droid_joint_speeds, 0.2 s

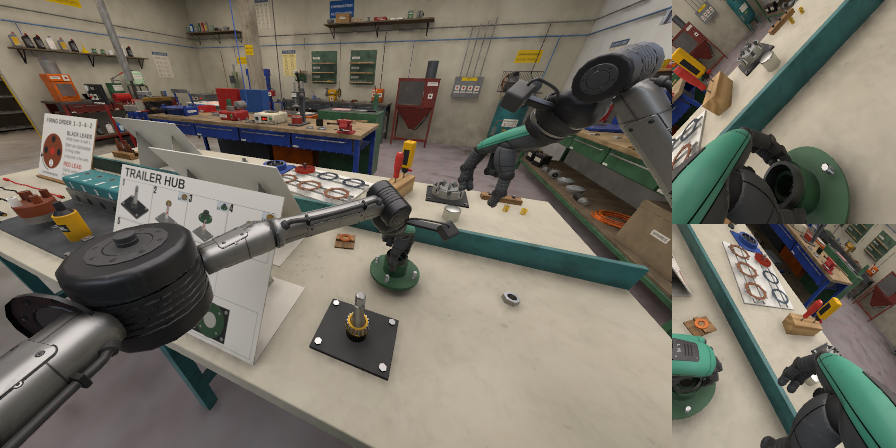R joints 66 60 -19 103 65 -100 21, 521 -361 249, 0 1 -100, 100 2 0, 59, tips 15 10 124, 24 84 126, 7 84 125, -10 40 66, -21 39 59. L joints 95 -10 -89 59 67 -58 33, 548 -232 60, 1 2 -100, -75 67 1, 49, tips 16 -14 125, 24 -78 125, 6 -79 125, -10 -40 60, -21 -40 55. Torso joints 237. Base. Camera 154 -15 429, 83 -13 -54, -14 -99 2

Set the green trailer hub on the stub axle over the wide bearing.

[-0.01, -0.01, -0.01, -0.01, -0.01, 0.01, 0.00, 0.38, 0.000, 0.000, 0.000, 0.000, 0.000, 0.000, 0.000, 0.000, 0.000, 0.000, 0.000, 0.000, 0.000, 0.000, 0.000, 0.19, 0.43, 0.24, 0.62, 0.34, -0.21, -0.40, 0.64, 0.000, 0.000, 0.000, 0.000, 0.000, 0.000, 0.000, 0.000, 0.000, 0.000, -0.002, -0.006, -0.001, -0.003, -0.005, 0.003, 0.000, 0.000, 0.00]
